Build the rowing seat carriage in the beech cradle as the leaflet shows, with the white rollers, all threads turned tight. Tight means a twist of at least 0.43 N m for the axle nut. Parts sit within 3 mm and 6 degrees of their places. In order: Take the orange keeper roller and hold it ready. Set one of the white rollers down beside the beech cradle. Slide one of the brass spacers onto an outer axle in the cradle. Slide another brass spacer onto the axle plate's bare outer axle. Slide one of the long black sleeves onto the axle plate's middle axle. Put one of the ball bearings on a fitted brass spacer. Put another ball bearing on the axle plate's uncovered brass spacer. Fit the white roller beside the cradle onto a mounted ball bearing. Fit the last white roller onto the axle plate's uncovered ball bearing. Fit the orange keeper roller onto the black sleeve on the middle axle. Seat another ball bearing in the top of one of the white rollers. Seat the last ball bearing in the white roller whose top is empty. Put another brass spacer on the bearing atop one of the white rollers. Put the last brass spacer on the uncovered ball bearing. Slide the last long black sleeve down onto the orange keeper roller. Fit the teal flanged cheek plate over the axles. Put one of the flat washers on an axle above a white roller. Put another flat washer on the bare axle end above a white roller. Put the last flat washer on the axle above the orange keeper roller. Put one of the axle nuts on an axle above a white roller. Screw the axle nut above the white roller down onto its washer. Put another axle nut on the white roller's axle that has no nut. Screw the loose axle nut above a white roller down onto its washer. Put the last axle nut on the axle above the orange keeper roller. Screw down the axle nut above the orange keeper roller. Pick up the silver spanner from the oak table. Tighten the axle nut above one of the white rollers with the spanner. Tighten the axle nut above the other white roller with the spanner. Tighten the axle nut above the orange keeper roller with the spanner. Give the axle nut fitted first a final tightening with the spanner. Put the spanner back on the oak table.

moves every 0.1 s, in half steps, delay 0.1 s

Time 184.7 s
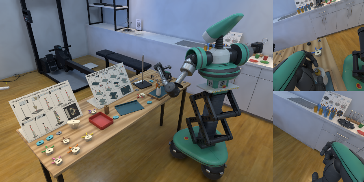C529 R715687775471594518553500585034t516513610i515580610m506544574r490540566l479539560e780624691 L583702667529594482447500415015t518474607i518432608m506456570r490459561l478461556e573675577

Lm500501504r500500502
Lr500500502
Lm500500501r500500502l501500502
Lr500500502
Lr500500502
L498496500
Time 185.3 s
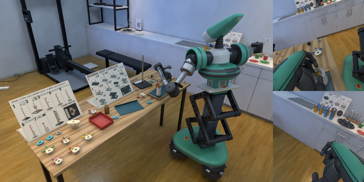C529 R715687775471594518553500585034t516513610i515580610m506544574r490540566l479539560e780624692 L583702667529594482447500415014t518474607i517432608m506456574r490459565l479461560e573675577

L492480504
L482464513500498500500
L465472535500484500500
L450492560500470500500
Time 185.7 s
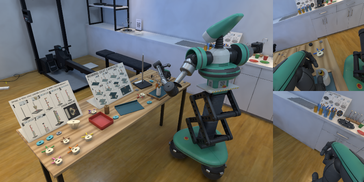C529 R715687775471594518553500585034t516513610i515580610m506544574r490540566l479539560e780624691 L580698668529594482448500414014t518474607i517432608m506456574r490459566l479461560e571674579

L439522580500456500500
L435544592502448500500
L433554598502448500500
L434550602502454502500
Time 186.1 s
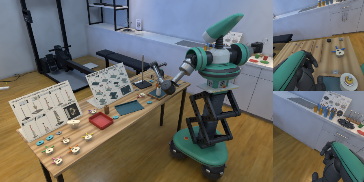C529 R715687775471594518553500585034t516513610i515580610m506544574r490540566l479539560e780624692 L566704688534594493481500402014t518474607i517432608m506456574r490459566l479461560e566676590

L440536610502454502500
L450524620502452502500
L460516625502450502500
L465510627502450502500
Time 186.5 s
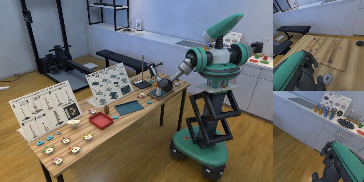C529 R715687775471594518553500585034t516513610i515580610m506544574r490540566l479539560e780624692 L555710712535594504514499401014t518474607i517432608m506456574r490459566l479461560e564678606

L468508625502450502500
L472508617502454504500
L479520589502466504500
L488528556502478502500
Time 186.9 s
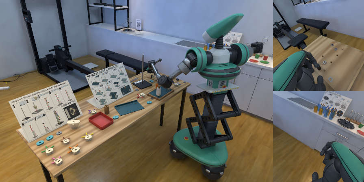C529 R715688776471594518553500585034t516513610i515580610m506544574r490540566l479539560e780624692 L549712735532594515543500410014t518474607i517432608m506456574r490459566l479461560e567680626

L495522526500488502500
hold
L502502500
hold
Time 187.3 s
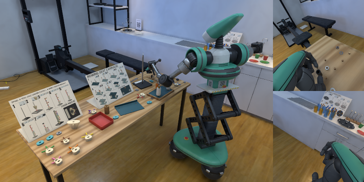C529 R715687775471594518553500585034t516513610i515580610m506544574r490540566l479539560e780624692 L548715739530594516547500412014t518474607i517432608m506456574r490459566l479461560e568681629

hold
hold
L492512508
L487522514
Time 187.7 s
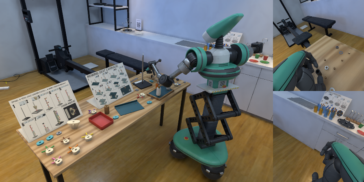C529 R715687775471594518553500585034t516513610i515580610m506544574r490540566l479539560e780624691 L548716739530594516547500412014t518474607i517432608m506456574r490459566l479461560e568681629

L488528512
L494524506
L498524502
L500520500
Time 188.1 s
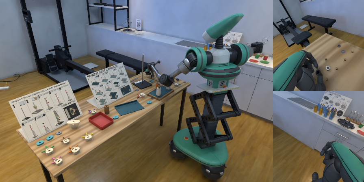C529 R715688776471594518553500585034t516513610i515580610m506544574r490540566l479539560e780624692 L546722741530594516547500412014t518474607i517432608m506456574r490459566l479461560e569681632

L500514500
hold
L500500500
Lt500497500i500503500
Lt500495500i501505500
